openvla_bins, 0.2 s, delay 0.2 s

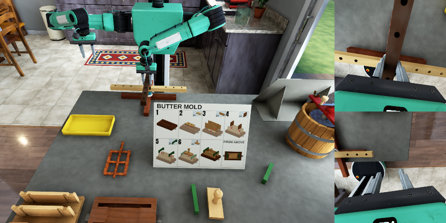R -450 -323 1127, -2 75 66, -99 8 -12, 46. L -120 -173 1174, -3 76 65, -100 -3 0, 30. Base. Camera 787, 2 -76 -65

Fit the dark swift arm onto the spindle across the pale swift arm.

128 128 128 128 128 128 106 128 128 128 128 128 128 46 128 128 128
